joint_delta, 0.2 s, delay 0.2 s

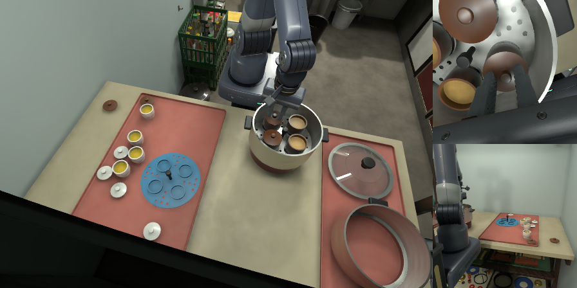R joints -25 12 111 1 58 33, 340 135 163, -2 0 -100, -15 -99 0, 25. Torso joints 476. Base. Camera 835 60 738, -50 -12 -86, -25 97 1

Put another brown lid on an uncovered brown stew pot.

R515473491499536486500 B500500500
